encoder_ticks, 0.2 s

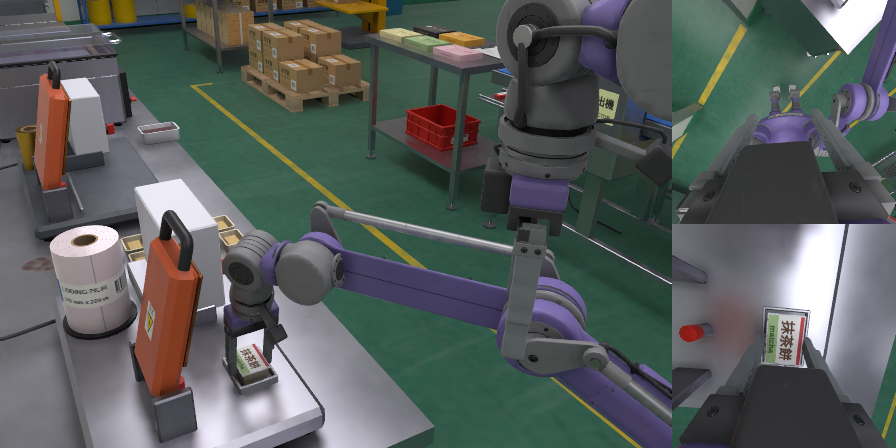R joints 8 51 82 -7 73 39, 690 -307 939, 15 -15 -98, -71 -71 0, 53. L joints -36 8 33 -4 84 37, 286 -13 1333, 0 0 -100, 0 -100 0, 80. Torso joints 290. Camera 312 458 1653, 25 -85 -47, -96 -28 0
2139,2633,2979,1973,2877,2487,53,1635,2141,2419,1997,3003,2464,80,290

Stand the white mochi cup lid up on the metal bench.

2139,2633,2979,1973,2876,2487,48,1635,2141,2419,1997,3002,2464,80,290
